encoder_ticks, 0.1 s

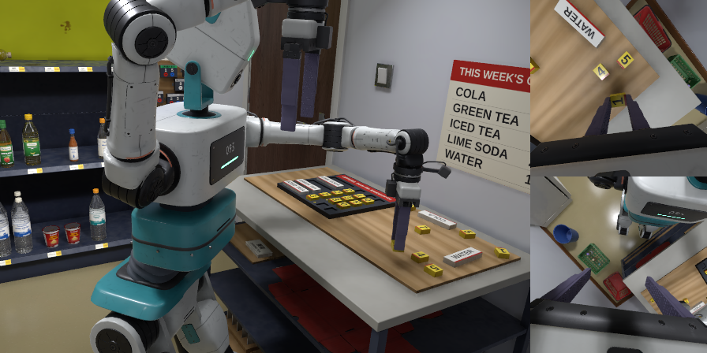R joints 164 23 -124 78 153 -109 46, 340 -153 424, 0 0 -100, 0 100 0, 128. L joints 87 29 -77 78 -96 100 60, 546 167 73, 2 0 -100, 21 -98 1, 35. Torso joints 343. Base. Camera 536 -972 584, -28 91 -31, 95 31 5
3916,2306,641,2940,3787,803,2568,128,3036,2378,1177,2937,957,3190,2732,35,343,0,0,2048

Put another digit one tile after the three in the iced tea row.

3917,2306,641,2940,3786,803,2568,128,3024,2495,1194,3069,985,3205,2658,0,343,0,0,2048
